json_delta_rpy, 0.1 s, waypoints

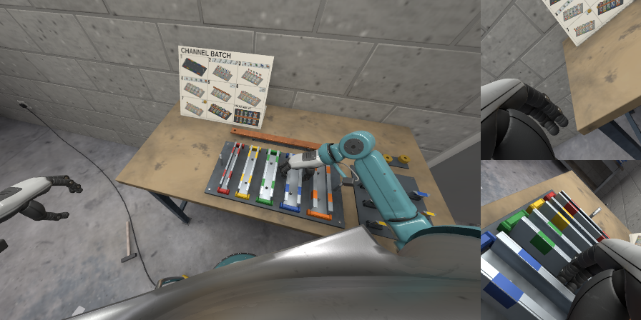R 360 -276 41, 1 0 -100, 51 86 1, 50, tips 15 12 124, 21 77 126, 4 77 126. L 401 380 136, 13 -3 -99, -96 26 -14, 50, tips 15 -15 125, 21 -79 126, 4 -79 125. Base. Head -15 55. Camera 138 -19 546, 55 -15 -82, -26 -97 0

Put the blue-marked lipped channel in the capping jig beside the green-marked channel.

{"right": {"position": {"x": -0.3, "y": 0.1, "z": 0.3}, "rotation": {"roll": -0.1, "pitch": 0.0, "yaw": 0.4}, "grip": 0.62, "thumb": {"thumb_x": 0.0, "thumb_y": -3.5, "thumb_z": -0.1}, "index": {"index_x": 0.0, "index_y": 6.7, "index_z": -0.1}, "middle": {"middle_x": 0.0, "middle_y": 6.6, "middle_z": -0.1}}, "left": {"position": {"x": 0.1, "y": 0.2, "z": -0.2}, "grip": 0.53, "thumb": {"thumb_x": 0.1, "thumb_y": 0.1, "thumb_z": 0.0}, "index": {"index_x": -0.5, "index_y": 0.5, "index_z": 0.0}, "middle": {"middle_x": -0.2, "middle_y": -0.7, "middle_z": 0.0}}, "base": {"forward": 0.1, "left": 0.2, "turn_left": 0.0}, "head": {"pan": 0.2, "tilt": 0.0}}
